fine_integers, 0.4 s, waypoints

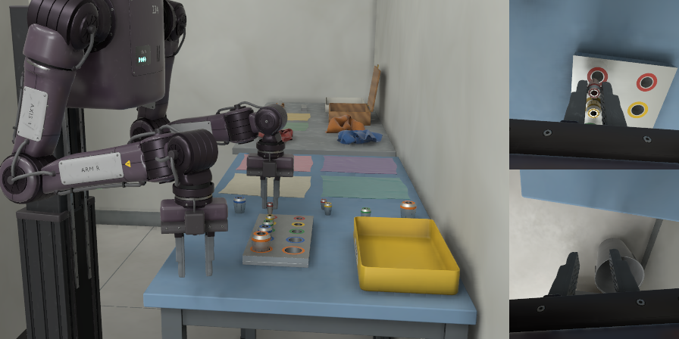R 342 -301 74, 0 1 -100, 93 37 0, 35. L 363 175 57, 0 0 -100, 99 16 0, 16. Base. Camera 697 -1256 493, -25 94 -23, 97 25 0
34241,-30098,7437,-17616,-25968,-73,3539,36289,17504,5699,-20309,-23910,26,1560,0,0,0

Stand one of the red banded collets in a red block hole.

34223,-30099,7439,-17613,-25962,-95,3539,36604,17880,5412,-20315,-23919,-44,872,-2,5,-1
